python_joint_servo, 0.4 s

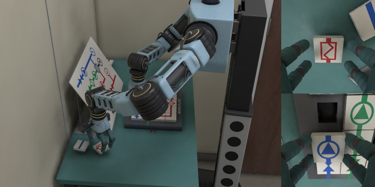R joints 34 9 -72 99 -144 100 68, 327 37 840, 0 0 -100, -99 -12 0, 43, tips 18 -29 130, 19 30 131, -19 30 131, -19 -29 131. L joints 58 65 -87 103 -110 67 6, 416 313 831, 0 0 -100, 82 -57 0, 53, tips 19 35 131, 19 -35 131, -19 -35 131, -19 34 131. Torso joints 765. Base. Camera 21 1350 1808, 18 -81 -56, -98 -21 -1
right.servo_j([0.598, 0.159, -1.261, 1.724, -2.520, 1.745, 1.192])
right.gripper.move(0.043)
right.move_thumb(0.018, -0.029, 0.130)
right.move_index(0.019, 0.030, 0.131)
right.move_middle(-0.019, 0.030, 0.131)
right.move_ring(-0.019, -0.029, 0.131)
left.servo_j([1.004, 1.140, -1.525, 1.791, -1.922, 1.173, 0.107])
left.gripper.move(0.053)
left.move_thumb(0.019, 0.035, 0.131)
left.move_index(0.019, -0.035, 0.131)
left.move_middle(-0.019, -0.035, 0.131)
left.move_ring(-0.019, 0.034, 0.131)
torso.move(0.765)
base.move(0.000, 0.000, 0.000)

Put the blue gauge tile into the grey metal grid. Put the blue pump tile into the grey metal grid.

right.servo_j([0.628, 0.172, -1.306, 1.705, -2.490, 1.699, 1.214])
right.gripper.move(0.028)
right.move_thumb(0.018, -0.014, 0.126)
right.move_index(0.019, 0.005, 0.123)
right.move_middle(-0.019, 0.005, 0.123)
right.move_ring(-0.019, -0.005, 0.123)
left.servo_j([0.980, 1.114, -1.539, 1.752, -1.943, 1.135, 0.107])
left.move_thumb(0.019, 0.034, 0.131)
left.move_index(0.019, -0.034, 0.131)
left.move_middle(-0.019, -0.034, 0.131)
